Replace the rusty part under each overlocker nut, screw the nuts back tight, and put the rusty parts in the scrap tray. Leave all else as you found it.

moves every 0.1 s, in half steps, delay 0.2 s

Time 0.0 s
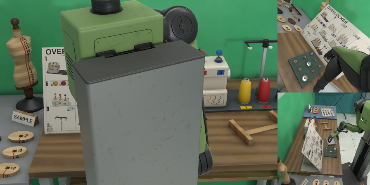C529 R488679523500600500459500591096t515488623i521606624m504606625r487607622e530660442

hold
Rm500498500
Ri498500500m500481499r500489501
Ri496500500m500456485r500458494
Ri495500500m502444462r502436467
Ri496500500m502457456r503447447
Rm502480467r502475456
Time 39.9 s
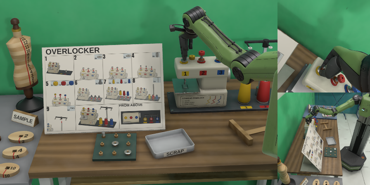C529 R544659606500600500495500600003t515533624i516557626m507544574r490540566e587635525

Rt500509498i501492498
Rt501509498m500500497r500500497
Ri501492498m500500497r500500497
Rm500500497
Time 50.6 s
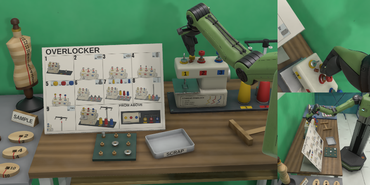C529 R551655606521597507470500595000t515540624i516553626m507544573r490540565e590636526

R500500500500500500500t501507497i501492497m500500498r500501498
Rt501503498i501497499
Rt500489502i499515503m500500499
Rt499471503i497536502m500500501
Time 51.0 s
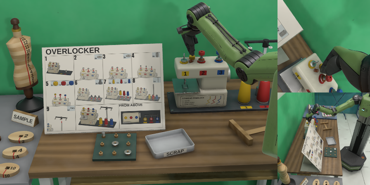C529 R551654606521598507471500596000t515541624i517552625m507544573r490541565e590636526

Rt500453500i499549498r500500501
Rt501460498m500500502r500500502
Rt501474497i501523496
Rt500487497
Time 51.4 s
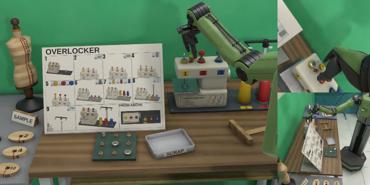C529 R551654606521598507471500596045t515507627i515591627m507544573r490541565e590635526

hold
hold
hold
hold
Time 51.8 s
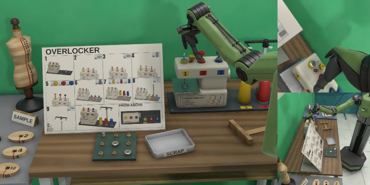C529 R551654606521598507471500596071t515488623i515605624m507544574r490541566e590635526

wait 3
R498500498500496498500t500503501i499493502
R498500498500492494500t500511501i499483499
R498500498502490494500t500511501i500483497
R500500500502490494500t500512500i500488493
R500502500502490494500t500509497i501488484
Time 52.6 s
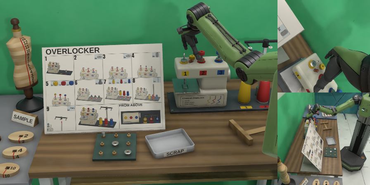C529 R551654606522597507468500595065t515491624i515598625m507544574r490541566e590636526

R500502500502490494500t500511490i501489486
R498502498502490494500t501513483i502490490
R498500498502492494500t501510485i502491497
R500500498502492494500t501511491i501489500
